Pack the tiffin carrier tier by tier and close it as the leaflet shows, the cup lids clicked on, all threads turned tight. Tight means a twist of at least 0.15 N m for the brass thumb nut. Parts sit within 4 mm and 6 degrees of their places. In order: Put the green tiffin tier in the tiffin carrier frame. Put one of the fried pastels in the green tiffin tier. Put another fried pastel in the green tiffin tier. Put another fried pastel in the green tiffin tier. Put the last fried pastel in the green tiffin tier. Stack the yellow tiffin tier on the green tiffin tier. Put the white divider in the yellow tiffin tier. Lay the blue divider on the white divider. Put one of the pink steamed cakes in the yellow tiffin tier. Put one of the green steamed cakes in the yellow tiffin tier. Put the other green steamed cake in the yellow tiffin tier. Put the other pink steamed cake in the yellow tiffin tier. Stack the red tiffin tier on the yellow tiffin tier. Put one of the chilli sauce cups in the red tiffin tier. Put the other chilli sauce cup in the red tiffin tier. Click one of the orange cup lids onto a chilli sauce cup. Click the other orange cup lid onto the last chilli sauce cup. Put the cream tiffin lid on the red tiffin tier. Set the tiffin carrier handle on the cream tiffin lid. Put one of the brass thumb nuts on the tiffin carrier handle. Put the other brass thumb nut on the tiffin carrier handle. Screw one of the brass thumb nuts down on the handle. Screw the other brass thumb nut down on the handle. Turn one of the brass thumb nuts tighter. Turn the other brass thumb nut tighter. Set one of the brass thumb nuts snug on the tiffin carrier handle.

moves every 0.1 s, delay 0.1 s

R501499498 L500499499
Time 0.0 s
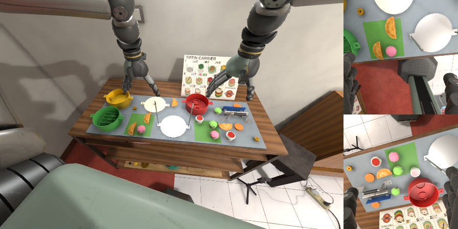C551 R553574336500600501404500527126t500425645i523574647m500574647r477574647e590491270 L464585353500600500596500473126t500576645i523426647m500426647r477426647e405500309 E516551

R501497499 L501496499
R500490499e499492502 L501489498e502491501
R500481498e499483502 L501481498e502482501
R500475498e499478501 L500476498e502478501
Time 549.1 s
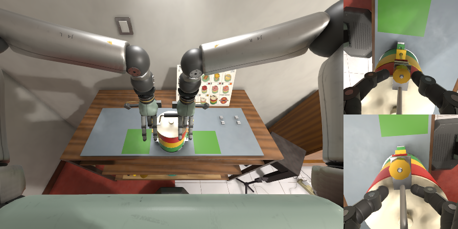C552 R513619333500600502502502400032t500473644i523597634m500522645r477600631e578517313 L474617330500600501487499599032t500526644i523398629m500475647r477397629e410515307 E500552

L500500500500453500500
L500500499500470500500
L500500500500489500500
L500500500
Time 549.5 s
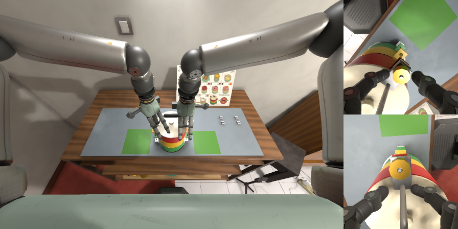C552 R513619333500600502502502400032t500473644i523597634m500522645r477600631e578518313 L474617330500600500437500578032t500526644i523398629m500475647r477397629e409518309 E500552

hold
Lm500502500
Lt500496500m500505500
hold
Lm500505500
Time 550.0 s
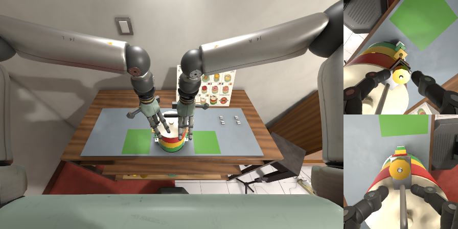C552 R513619333500600502502502400032t500473644i523597634m500522645r477600631e578518313 L474617331500600500437500578028t500524644i523398629m500478647r477397629e409519309 E500552

Lt500496500m500505500
Lt500500501m500501500
Lt500491497i500503502m500516494r500503503
L500500499t500480492i500506505m500530485r500506505
Lt500473487i500506505m500539477r500506505
L500500500500503500500i500506505r500506505
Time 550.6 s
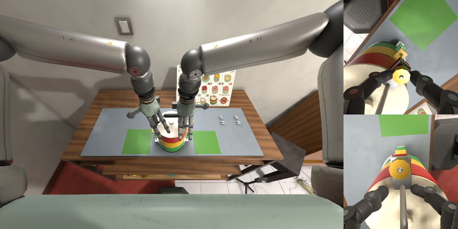C552 R513619333499600502502502400032t500473644i523597634m500522645r477600631e578518313 L474617330500600500437500578021t500521644i523400631m500482646r477399631e409519309 E500552

L500499500500507500500t500473487i500506505m500538478r500506505
L500499499500509500500i500507505r500506505
L500499499500509500500i500507504r500507505e502496499
L500499500500509500500i500507504
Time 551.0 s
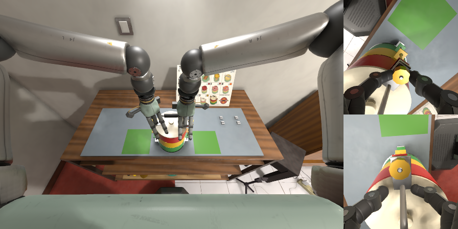C552 R513619333500600502502502400032t500473644i523597634m500522645r477600631e578518313 L474617330500600500444500583019t500520644i523407637m500483646r477406637e409518309 E500552

L500499500500509500500i500507504
L500499500500509500500i500507504r500502501
L500499500500509500500i500507504r500503501
L501499499500509500500
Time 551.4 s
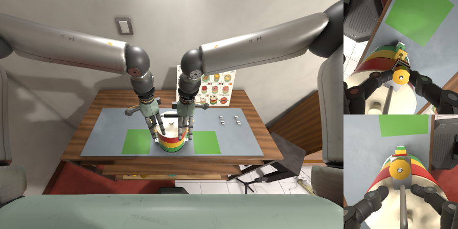C552 R513619333499600502502502400032t500473644i523597634m500522645r477600631e578518313 L474617330500600500456500590019t500520644i523416642m500483646r477412640e409517308 E500552

L501499499500509500500i500503501r500504502
L500499500500509500500r500506503
L500499500500509500500
L500499499501509500500i500501500r500505502
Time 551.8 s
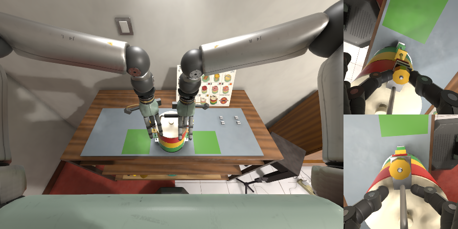C552 R513619333500600502502502400032t500473644i523597634m500522645r477600631e578518313 L474617330500600500468500595019t500520644i523421645m500483646r477416642e409517308 E500552

L500499499501509500500r500504502
L500499500500509500500
L501499500500509500500
L501499500500509501500
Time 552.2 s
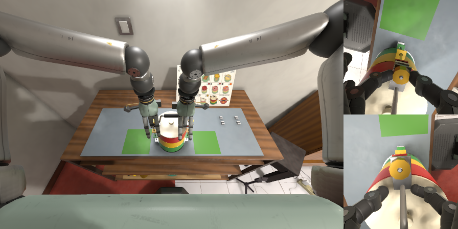C552 R513619333500600502502502400032t500473644i523597634m500522645r477600631e578518313 L474617330500600500482500598019t500520644i523422645m500483646r477422645e409516308 E500552

L500499499500509500500e504496499
L500499499500509500500
L501499500500509500500
L501499500500509500500
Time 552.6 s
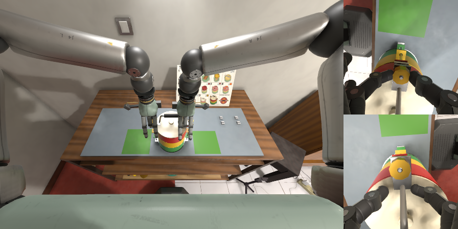C552 R513619333499600502502502400032t500473644i523597634m500522645r477600631e578518313 L474617330500600500495500600019t500520644i523422645m500483646r477422645e410515307 E500552

L500499500500509500500
L500499499500509500500
L500499499501509500500
L500499500501509500500
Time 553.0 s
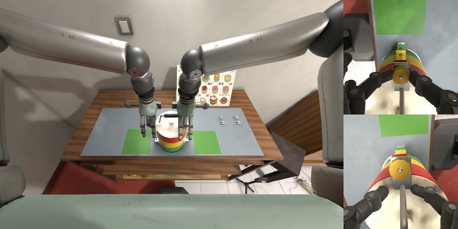C552 R513619333500600502502502400032t500473644i523597634m500522645r477600631e578518313 L474617330500600500509500600019t500520644i523422645m500483646r477422645e410515307 E500552

L501499500500509500500
L501499500500509500500
L500499500500509500500
L500499499500509500500
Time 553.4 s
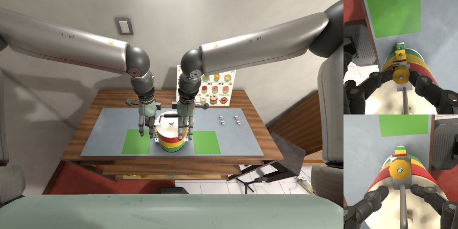C552 R513619333500600502502502400032t500473644i523597634m500522645r477600631e578518313 L474617330500600500523500597019t500520644i523422645m500483646r477422645e411514307 E500552

L501499499500509500500
L501499500500509500500
L501499500500509500500
L501499499500509500500
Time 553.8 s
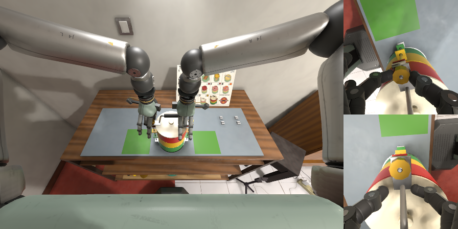C552 R513619333500600502502502400032t500473644i523597634m500522645r477600631e578518313 L474617330500600500536500593019t500520644i523422645m500483646r477422645e411514307 E500552

L501499499500509500500
L500499500500509500500
L500499500500509500500e502496498
L501499500500509500500
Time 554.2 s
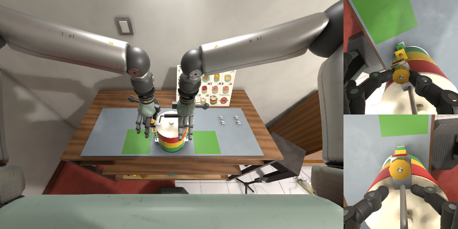C552 R513619333500600502502502400032t500473644i523597634m500522645r477600631e578518313 L474617330500600500548500588019t500520644i523422645m500483646r477422645e411513307 E500552

L501499499501509500500
L500499500501509500500
L500499500500509500500
L501499499500509500500
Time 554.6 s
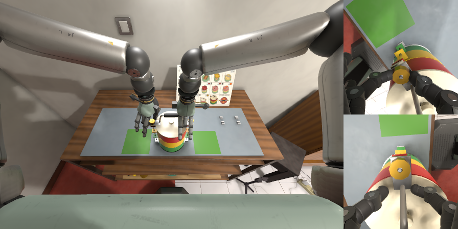C552 R513619333500600502502502400032t500473644i523597634m500522645r477600631e578517313 L474617330500600501559500580019t500520644i523422645m500483646r477422645e412511306 E500552

L501499499500508500500
L501499500500505500500
hold
hold
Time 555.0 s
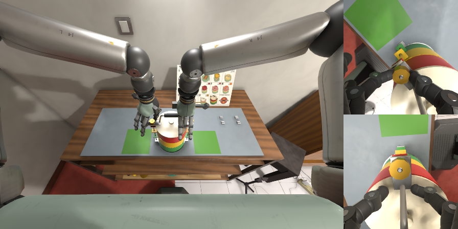C552 R513619333500600502502502400032t500473644i523597634m500522645r477600631e578517312 L474617330500600500568500573019t500520644i523422645m500483646r477422645e412511306 E500552

Lt500480491m500530485
Lt500493498m500511497
Lt500501500m500500501
Lm500500499
Lt500501500m500500499
Lt500501500
Lt500503500i500498499m500498500r500498499
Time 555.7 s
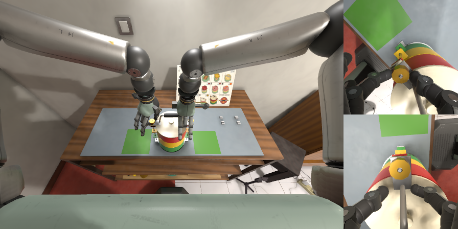C552 R513619333500600502502502400032t500473644i523597634m500522645r477600631e578517313 L474617331500600500568500573025t500522644i523422645m500479646r477422645e412511306 E500552

Lt500504500
Lt500503500m500498500
Lt500501500i500496498r500496498
Li500487493m500498500r500487493
Lt500501500i500484491r500484491
Lt500501501i500487492r500486491
Li500489492m500499500r500490493
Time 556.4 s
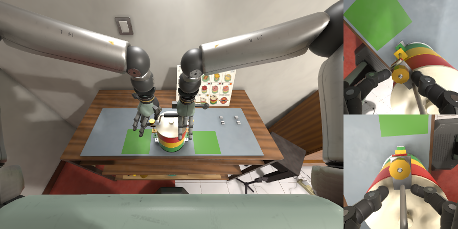C552 R513619333499600502502502400032t500473644i523597634m500522645r477600631e578517313 L474617331500600500568500573030t500525644i523410639m500477646r477410639e412511306 E500552

Li500492494
Li500494495
Lr500496497
Li500499499r500496496
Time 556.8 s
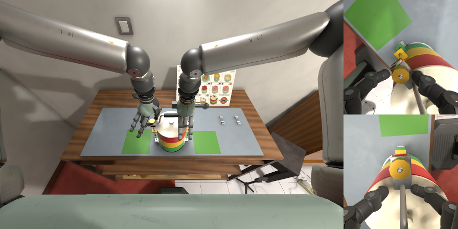C552 R513619333499600502502502400032t500473644i523597634m500522645r477600631e578517313 L474617331500600500568500573032t500526645i523398630m500476647r477403634e412511306 E500552

L500500499500498500500i500496497
L500500499500493500500i500496496r500497497
L500499500500483500500i500498498
L500499500500473500500
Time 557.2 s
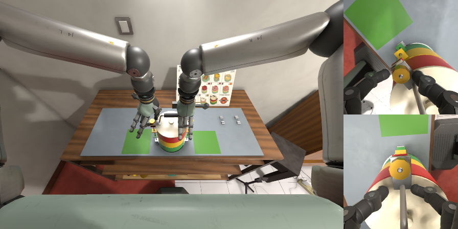C552 R513619333499600502502502400032t500473644i523597634m500522645r477600631e578517313 L474617330500600500565500576032t500526645i523398630m500476647r477399630e412511306 E500552

L500500500500462500500e498505502
L500500499500454500500
L500500499500450500500
L500500500500449500500
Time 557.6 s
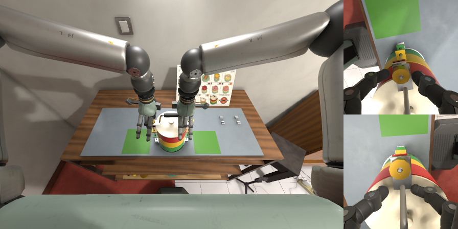C552 R513619333500600502502502400032t500473644i523597634m500522645r477600631e578517313 L474616330500600500516500599032t500526645i523397629m500476647r477398630e411514307 E500552

L500500500500449500500e497508503
L500500500500452500500
L501500499500470500500
L500500500500490500500
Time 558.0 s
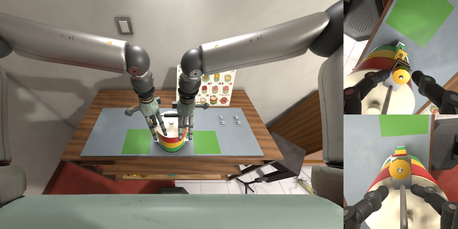C552 R513619333500600502502502400032t500473644i523597634m500522645r477600631e578518313 L474617330500600500445500583032t500526645i523397629m500476647r477398629e409518308 E500552

hold
L500500499500500500500
hold
hold
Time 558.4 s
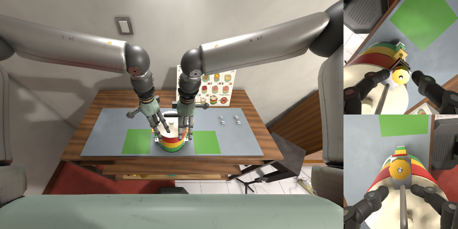C552 R513619333500600502502502400032t500473644i523597634m500522645r477600631e578517313 L474617330500600500437500578032t500526645i523397629m500476647r477398629e409518308 E500552

Lt500498500m500502500
Lt500495500m500505500
Lt500495500
Lt500495500m500505500
Lt500499500m500505500
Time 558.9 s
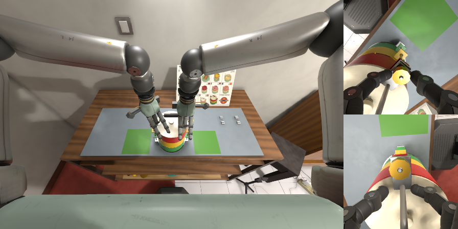C552 R513619333500600502502502400032t500473644i523597634m500522645r477600631e578517313 L474617330500600500437500578025t500522645i523397629m500480647r477398629e409518308 E500552

Lt500498500m500501500
Lt500488496i500503503m500516494r500502502
Lt500478491i500506505m500530485r500505504
Lt500471485i500506505m500539476r500506505
L501499500500504500500t500472486i500506505m500538477r500506505
L501499500500507500500t500472486i500506505m500538477r500506505
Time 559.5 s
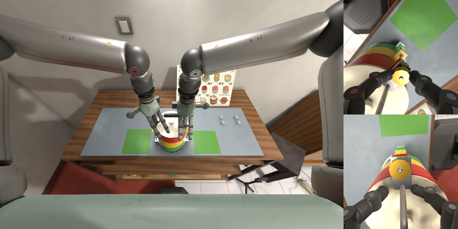C552 R513619333500600502502502400032t500473644i523597634m500522645r477600631e578517313 L474617330500600500437500578020t500520645i523402633m500483646r477402633e409518308 E500552

L502499500500509500500i500506505r500507505
L502498500500509500500i500507505r500507504
L502498500501510500500i500504503r500507504
L501499500501510500500r500507504
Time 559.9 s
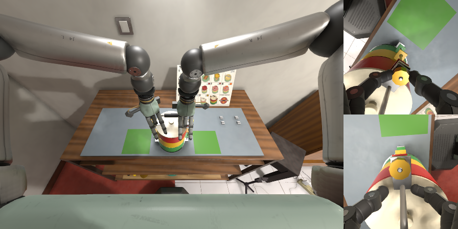C552 R513619333500600502502502400032t500473644i523597634m500522645r477600631e578517313 L474617330500600499447500585020t500520644i523408638m500483646r477410639e409518308 E500552

L501499500500509500500i500501501r500507504e502496499
L502498500500509500500r500507504
L502498500500509500500r500506503
L502499500500509499500
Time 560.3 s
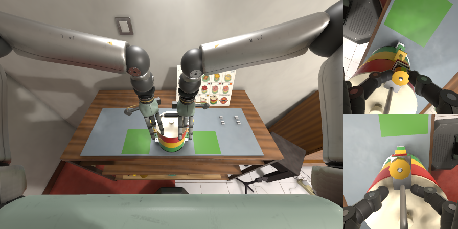C552 R513619333500600502502502400032t500473644i523597634m500522645r477600631e578517313 L474617330500600500459500591019t500520644i523411640m500483646r477418643e410517308 E500552

L502499500500509499500
L502498500500510500500
L502499500501510500500
L502499499501509500500
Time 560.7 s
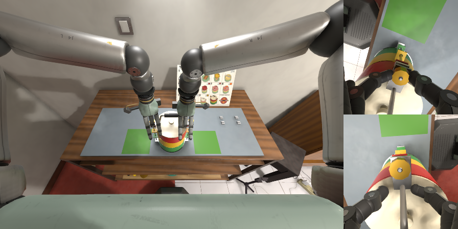C552 R513619333500600502502502400032t500473644i523597634m500522645r477600631e578517312 L474617330500600499472501596019t500520644i523411640m500483646r477421645e410516308 E500552

L502498499500509500500
L502499500500509500500
L502499500500509500500
L502498499500509500500
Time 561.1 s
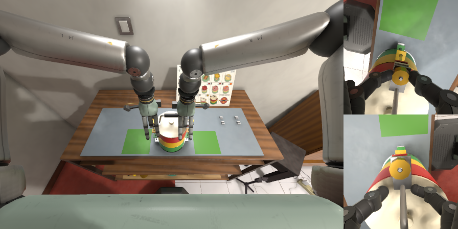C552 R513619333500600502502502400032t500473644i523597634m500523645r477600631e578517312 L474617330500600500485500599019t500520644i523411640m500483646r477421645e410516308 E500552

L502498499500510500500
L502499499500510500500
L502499499500509500500
L502498499500509499500e502496499
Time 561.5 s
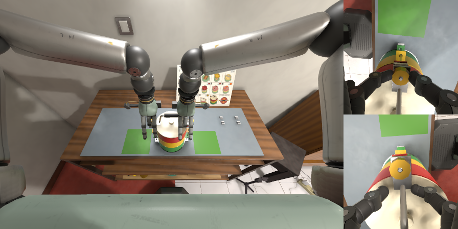C552 R513619333500600502502502400032t500473644i523597634m500523645r477600631e578517312 L474617330500600500499500600019t500520644i523411640m500483646r477421645e410515308 E500552

L502498499501509499500
L502499499501509500500
L502499499500510500500
L502498499500510500500
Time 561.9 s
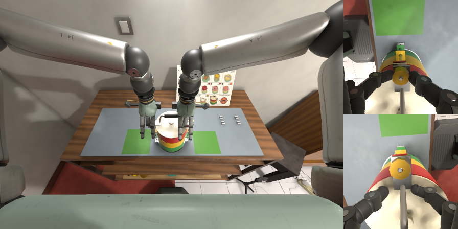C552 R513619333500600502502502400032t500473644i523597634m500523645r477600631e578518312 L474617330500600500512500599019t500520644i523411640m500483646r477421645e411514307 E500552

L502498499500509500500
L502499499500509500500
L502499499500510500500
L502498499500510500500
